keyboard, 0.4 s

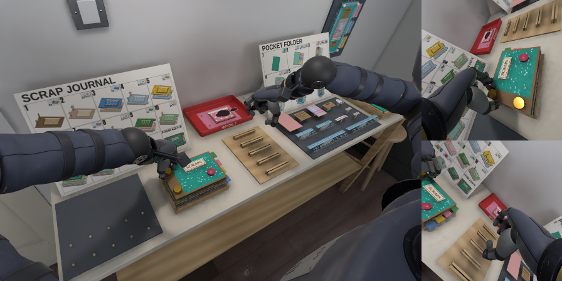R 174 426 541, 0 100 0, -71 0 70, 24, tips 17 20 106, 17 74 108, 7 44 74, -10 40 66, -22 39 60. L -94 520 408, 0 100 -1, -28 -1 -96, 32, tips 15 -23 124, 23 -70 125, 6 -70 125, -10 -41 66, -21 -39 60. Base. Camera 598, 4 69 72, 100 -6 0

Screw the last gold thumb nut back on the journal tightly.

L> a2 w1 q37
